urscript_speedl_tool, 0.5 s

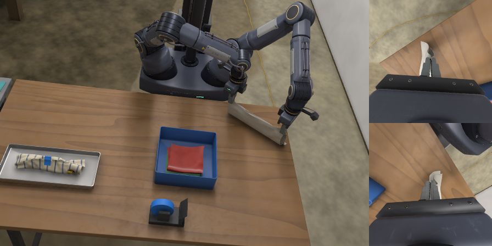R 348 1146 1237, 3 100 4, 60 -5 80, 3. L 553 1146 1083, 3 100 4, -60 5 -80, 3. Base. Camera 1248, 9 73 68, 99 -12 0

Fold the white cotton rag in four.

speedl(in_tool([0.001, -0.049, 0.037, -0.06, 0.00, 0.00]), a=5) # right
rq_move(247) # right
speedl(in_tool([0.001, 0.047, 0.040, 0.08, -0.01, 0.01]), a=5) # left
rq_move(245) # left
set_base([0.000, 0.000, 0.000])
